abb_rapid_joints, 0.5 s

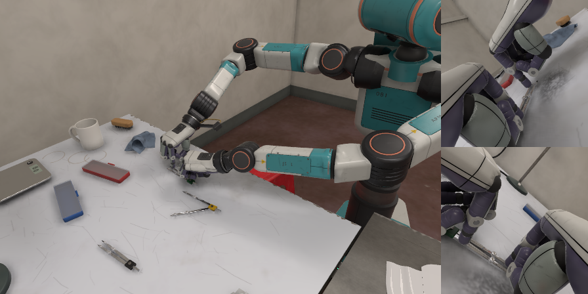R joints 36 89 -41 105 44 -27 49, 573 -475 18, 32 -2 -95, 95 -7 32, 0, tips 21 45 80, 18 50 119, 6 37 88, -8 32 78, -19 32 71. L joints 84 -18 -92 51 57 -17 20, 574 -402 11, 19 -46 -87, -38 78 -50, 0, tips 22 -45 80, 18 -51 120, 6 -36 87, -9 -32 78, -20 -32 71. Torso joints 223. Camera 995 164 555, -60 -59 -54, -68 73 -6
T_ROB_R: MoveAbsJ [35.8,88.8,-40.6,105.4,44.3,-26.6,49.3], vmax, fine, tool0;
T_ROB_R: g_MoveTo 0.0;
T_ROB_R: Set_thumb [21.3,45.2,79.7];
T_ROB_R: Set_index [17.8,49.6,119.2];
T_ROB_R: Set_middle [5.6,37.3,88.1];
T_ROB_R: Set_ring [-8.4,31.7,78.4];
T_ROB_R: Set_little [-19.3,32.4,71.2];
T_ROB_L: MoveAbsJ [83.9,-18.1,-91.5,51.5,57.5,-16.9,19.9], vmax, fine, tool0;
T_ROB_L: g_MoveTo 0.0;
T_ROB_L: Set_thumb [21.6,-44.8,79.9];
T_ROB_L: Set_index [17.6,-50.7,119.6];
T_ROB_L: Set_middle [6.1,-36.2,86.7];
T_ROB_L: Set_ring [-9.1,-31.6,78.4];
T_ROB_L: Set_little [-19.9,-32.2,70.9];
Set_torso [223.4];

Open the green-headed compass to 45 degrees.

T_ROB_R: MoveAbsJ [35.3,87.9,-41.0,104.4,43.0,-25.8,49.9], vmax, fine, tool0;
T_ROB_R: Set_thumb [20.6,45.2,80.3];
T_ROB_R: Set_index [18.0,49.2,118.7];
T_ROB_R: Set_middle [5.7,36.7,87.0];
T_ROB_R: Set_ring [-8.4,31.6,78.2];
T_ROB_R: Set_little [-19.1,32.4,71.1];
T_ROB_L: MoveAbsJ [83.7,-18.7,-92.3,50.2,58.6,-16.8,18.9], vmax, fine, tool0;
T_ROB_L: Set_thumb [21.2,-45.0,80.4];
T_ROB_L: Set_index [17.9,-49.0,119.0];
T_ROB_L: Set_middle [6.4,-36.4,86.8];
T_ROB_L: Set_ring [-9.1,-31.5,78.3];
T_ROB_L: Set_little [-19.1,-32.5,70.7];
